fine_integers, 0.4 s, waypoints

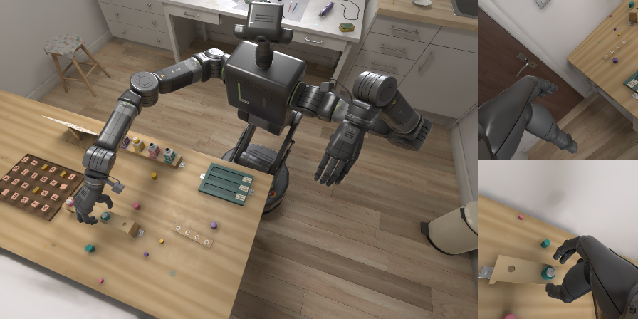R 763 -231 106, 0 0 -100, 98 -17 0, 46, tips 15 16 124, 24 77 125, 7 77 125, -10 41 66, -22 39 60. L 349 352 336, 0 0 -100, -100 0 0, 96, tips 15 12 123, 21 -106 124, 4 -106 125, -13 -107 122, -28 -104 102. Base. Camera 793 308 901, -48 -25 -84, -50 87 2
76269,-23145,10567,24055,20175,15,4587,1471,1626,12399,2428,7726,12483,666,7699,12491,-976,4076,6556,-2150,3920,5970,34861,35195,33550,-22212,22213,-37,9600,1505,1203,12307,2109,-10566,12423,400,-10620,12530,-1253,-10691,12154,-2813,-10437,10222,0,0,0

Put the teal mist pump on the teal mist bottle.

76321,-23239,8182,24147,20042,17,3552,1471,2126,12399,2380,7190,12484,665,7110,12492,-978,4080,6540,-2095,3955,5824,34874,35125,33561,-22242,22252,12,9600,1505,1203,12307,2109,-10566,12423,400,-10620,12530,-1253,-10691,12154,-2813,-10437,10222,-2,-10,-1
